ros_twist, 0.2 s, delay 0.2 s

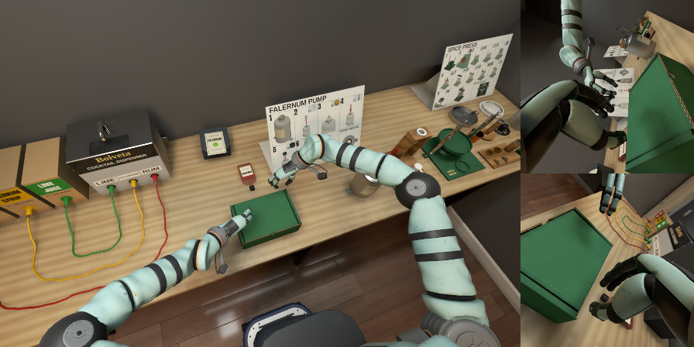R 585 -95 1018, -1 0 -100, 8 100 0, 27, tips 13 21 104, 18 59 105, 4 63 105. L 500 78 1030, 46 -33 -82, -23 85 -47, 31, tips 13 -18 104, 18 -61 105, 3 -62 105. Base. Camera 226 150 1797, 47 -20 -86, -33 -94 5

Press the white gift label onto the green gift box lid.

right_twist: {linear: {x: -0.001, y: -0.001, z: -0.002}, angular: {x: 0.00, y: 0.00, z: 0.00}}
right_gripper: {position: 0.036}
right_thumb: {thumb_x: 0.000, thumb_y: 0.000, thumb_z: 0.000}
right_index: {index_x: 0.000, index_y: 0.000, index_z: 0.000}
right_middle: {middle_x: 0.000, middle_y: 0.000, middle_z: 0.000}
left_twist: {linear: {x: 0.125, y: 0.007, z: 0.008}, angular: {x: -0.37, y: -0.11, z: 0.56}}
left_gripper: {position: 0.028}
left_thumb: {thumb_x: -0.005, thumb_y: 0.027, thumb_z: 0.006}
left_index: {index_x: 0.000, index_y: -0.019, index_z: 0.005}
left_middle: {middle_x: 0.000, middle_y: -0.011, middle_z: 0.007}
cmd_vel: {linear: {x: 0.000, y: 0.000}, angular: {z: 0.00}}
